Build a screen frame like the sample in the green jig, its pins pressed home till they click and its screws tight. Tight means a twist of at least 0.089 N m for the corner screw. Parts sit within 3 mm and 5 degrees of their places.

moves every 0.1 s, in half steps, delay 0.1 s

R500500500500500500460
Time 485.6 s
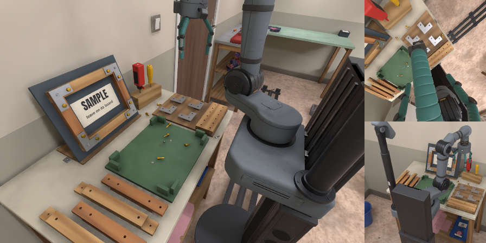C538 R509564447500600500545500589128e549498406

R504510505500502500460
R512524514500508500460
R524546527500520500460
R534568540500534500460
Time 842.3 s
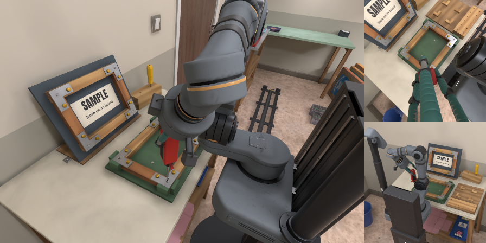C538 R492587347476583551562473574049e529517364

hold
R501510502
R501510502
R500510500
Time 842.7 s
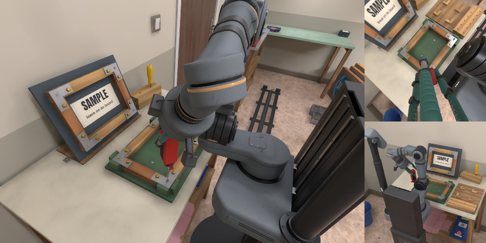C538 R492588347476583550562473574049e529517364

hold
R498510501
hold
hold
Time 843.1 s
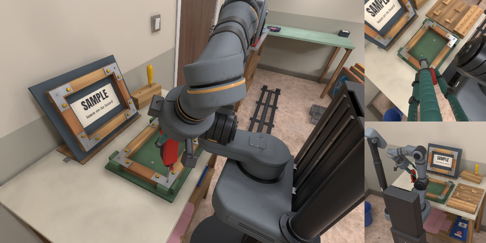C538 R492588347476583550562473574049e529517364

R500508500
R500508500
R500508500
hold
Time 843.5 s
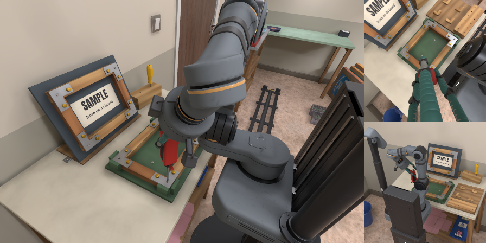C538 R492588347476583550562473574049e529517364

R500510500
hold
hold
hold
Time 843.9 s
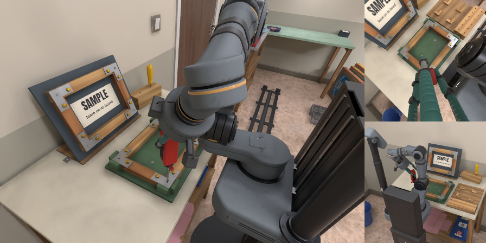C538 R491588347476583550561473575049e529517364

R501512502
hold
hold
hold
R500508500498490501500
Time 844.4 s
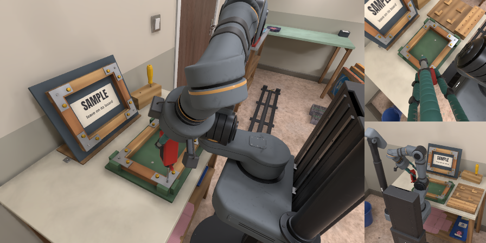C538 R491588347475583550560473575049e529517364

R497504499498478501500
R497502499497482499500
R498498501
R501482502
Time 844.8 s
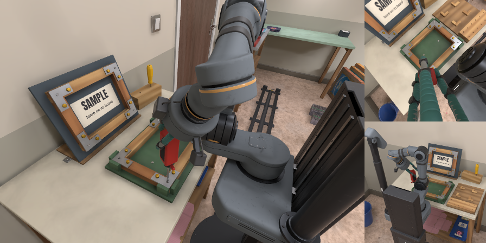C538 R491588347470583547552473581049e530518367

R506464510500504500500
R524460542500516500500e520498526
R540466574500530500500e533496543
R558478602500540500500e545498555
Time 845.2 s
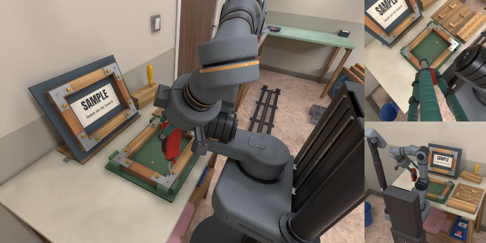C538 R493582350473583548556473579049e532518371

R561488605500546500500e550500557
R560494603502552499500e553502549
R561496605502554499500e561500542
R563496608502554499500e569500534
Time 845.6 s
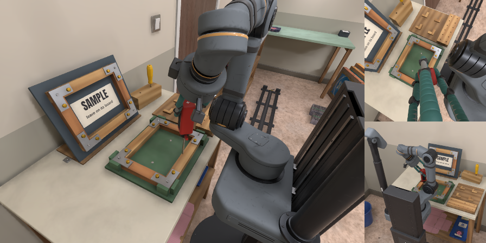C538 R506579373490584554579474555049e543518384

R564496606500552500500e572500526
R558500597500544500500e568500517
R548504584502536499500e559500506
R534512560503524501500
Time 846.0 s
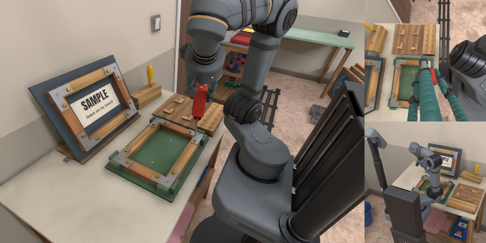C538 R519579396512584553594473522049e559518390

R522520536501514502500
R510518518500506500500
R502514504
R498508501
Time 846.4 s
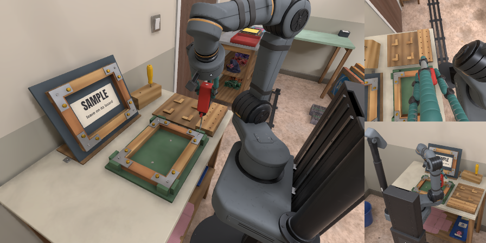C538 R525582405519584551596473509049e565518390

hold
hold
hold
hold
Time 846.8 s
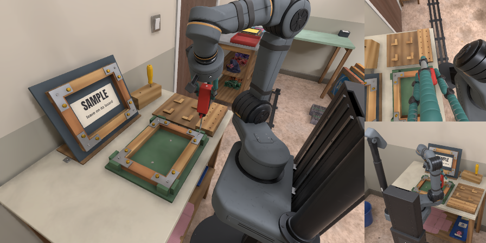C538 R525584405519584551596473509049e565518390

R498500501
R497502503501500502500
R499504503
R500504500
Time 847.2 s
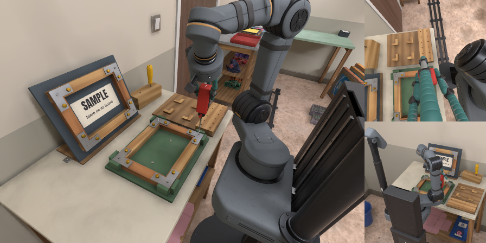C538 R524584406518584552596474509049e565518390

R500504500
R500504500
R502506499
R501506497
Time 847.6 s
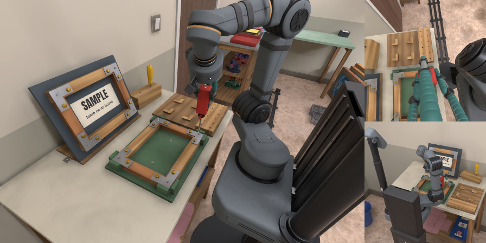C538 R524585406518584552596474509049e565518390

R499506498
R497506499
R500506500
R500510500
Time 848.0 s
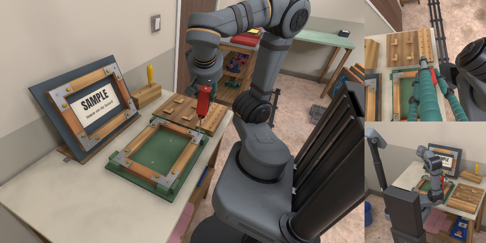C538 R524586406518583552596473509049e565517390

hold
R500512500
hold
R501512502
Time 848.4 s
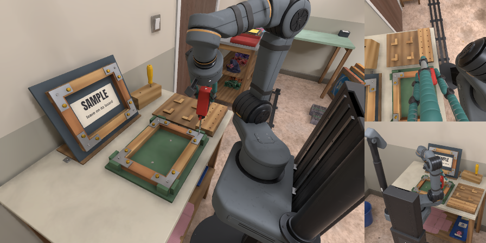C538 R525586406518583552596473509049e564517390

R499512503
R501512502
R500512500
R500512500
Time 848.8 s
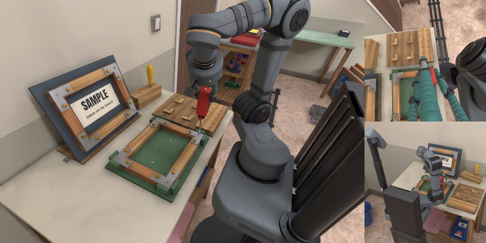C538 R525587406518583552596473509049e564518390

hold
R499512503
hold
hold
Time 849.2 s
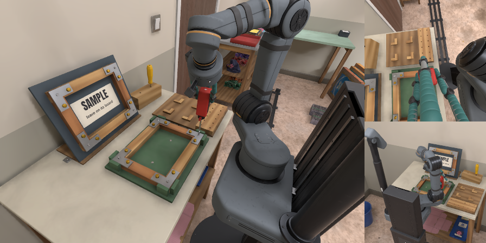C538 R524587406518583552596473509049e564518389

R500510500
R500510500
R500510500
hold
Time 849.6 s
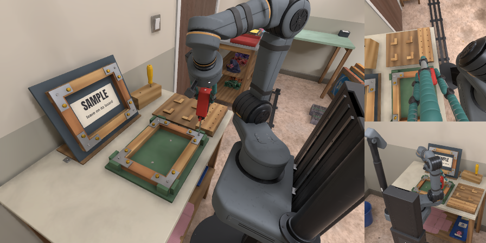C538 R524588406518583552596473509049e564518389

R501510502
hold
hold
R500508500
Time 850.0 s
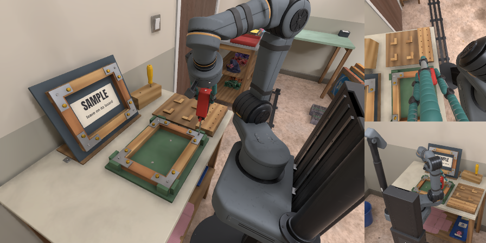C538 R525588406518583552596473509049e565518389

R500508500
hold
R498508501
R501508502
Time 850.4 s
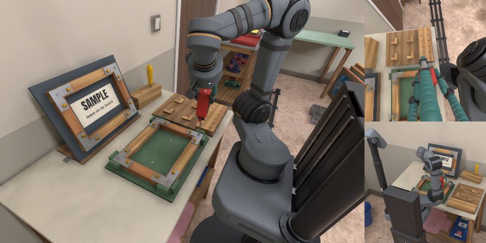C538 R524588406517583553596473511049e565518390

R501510502
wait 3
R501512502
hold
hold
R501514502
hold
hold
R498510501498490501500
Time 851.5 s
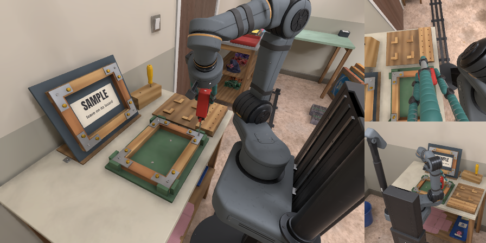C538 R524588406517583553596473512049e565518390

R497504499498476501500
R497502499498482501500
R498498501
R496480502
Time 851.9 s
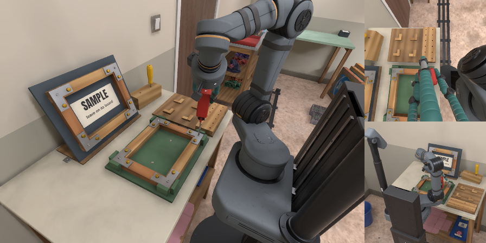C538 R524588406511583554594473523049e568518391

R487462505
R458460520500502500500
R429466536500504500500
R408478545503506501500
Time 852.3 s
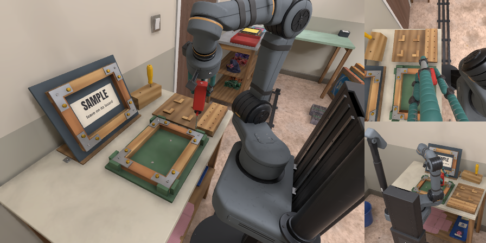C538 R518581409512584553594473522049e566518390

R405490548503506503500
R404494551503506501500
R403494549503506501500
R406500546503506501500
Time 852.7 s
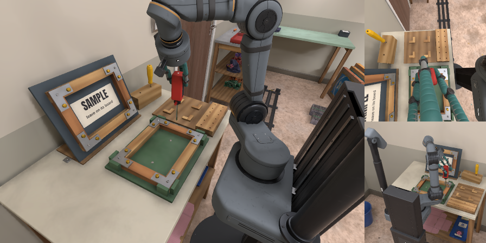C538 R497579420516584552595473516049e546519387

R414504543503504503500
R436510533503502503500
R459518521
R482518508501500502500
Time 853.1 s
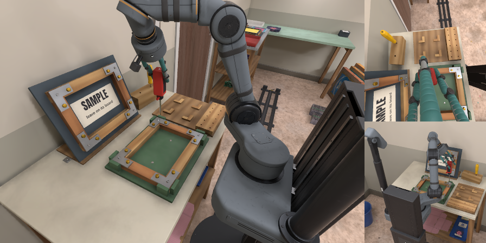C538 R480581428517584552596473512049e527523388

R496512500
R500506496
hold
R499502498
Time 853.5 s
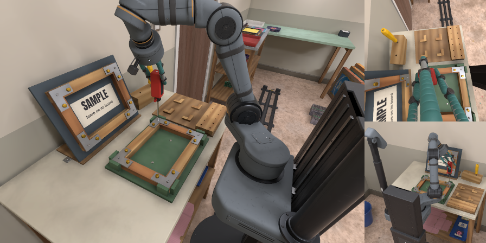C538 R479583429517584552596473512049e525524389

R500500500
hold
hold
hold
R500500500
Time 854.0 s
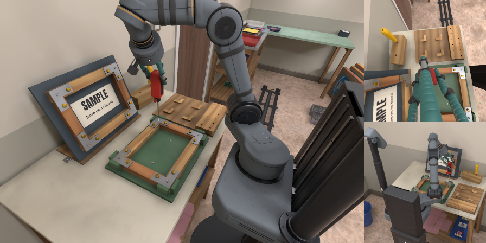C538 R479583429517584552596473512049e525524389

R503502501
R503502501
R501502502
R500504500
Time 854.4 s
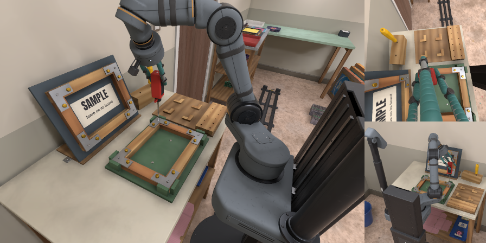C538 R479584429517584552596473512049e525524389

R500506500
R500506500
R501506497
R501506497
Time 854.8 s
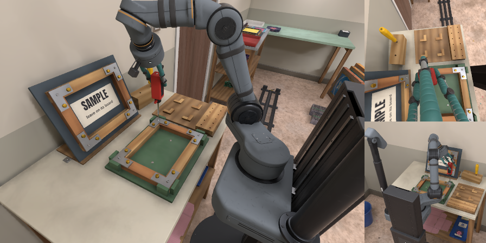C538 R479586429517584552596474512049e525525389

R500506500
R500508500
R500510500
R500512500
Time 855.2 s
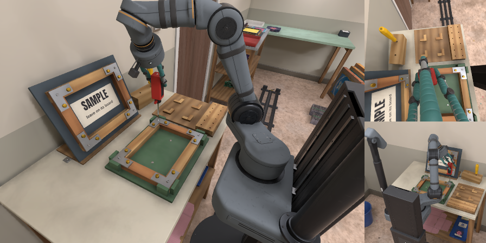C538 R479586429516584552596474512049e526525389

R500514500
hold
hold
R500514500
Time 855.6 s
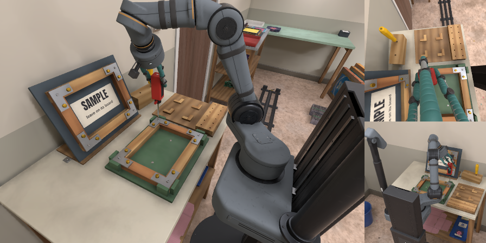C538 R479586429516584552596474512049e526525389

hold
R500514500
R500514500497500499500
R500514500
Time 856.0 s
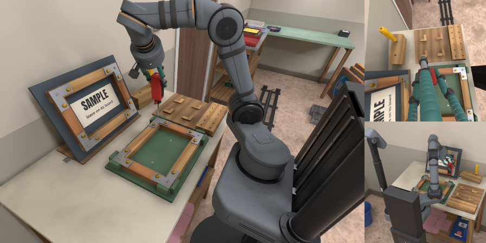C538 R479586429516584553596474512049e526525389

R500514500
hold
R500514500
R500514500
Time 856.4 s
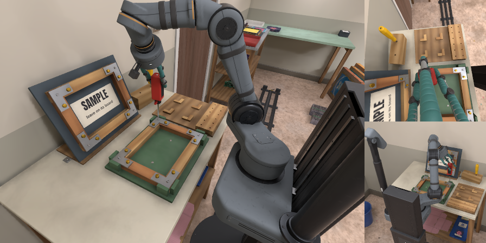C538 R479587429516584552596474512049e526525389

hold
hold
R500512500
R500512500
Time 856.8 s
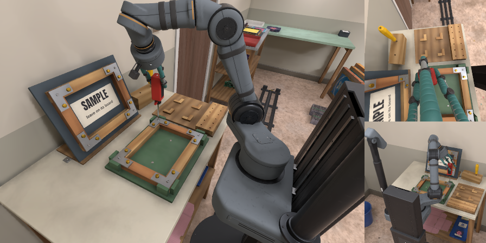C538 R479587429516584552596474512049e526525389

R500512500
R499512498
R499512498
hold
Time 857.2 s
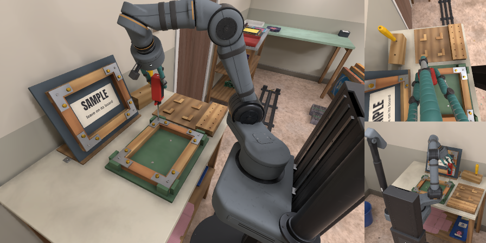C538 R479587429516584552596474512049e526525389

R500512500
hold
R500512500
hold
